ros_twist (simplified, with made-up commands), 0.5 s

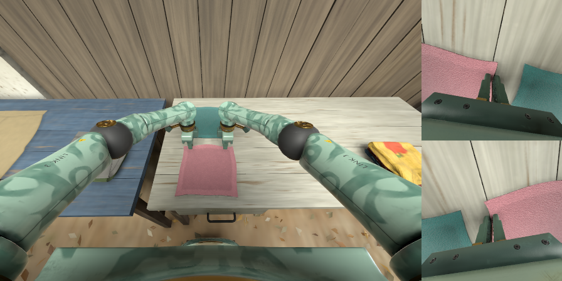R 556 -74 796, -11 1 -99, -99 1 11, 8. L 558 103 795, -10 1 -99, 99 -2 -10, 8. Base. Head 0 52. Camera 136 0 1379, 61 0 -79, 0 -100 0

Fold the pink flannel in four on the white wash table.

right_twist: {linear: {x: -0.011, y: 0.001, z: 0.001}, angular: {x: 0.00, y: 0.00, z: 0.00}}
right_gripper: {position: 0.008}
left_twist: {linear: {x: -0.009, y: 0.001, z: 0.000}, angular: {x: 0.00, y: 0.00, z: 0.00}}
left_gripper: {position: 0.008}
cmd_vel: {linear: {x: 0.000, y: 0.000}, angular: {z: 0.000}}
head: {pan: 0.00, tilt: 0.00}
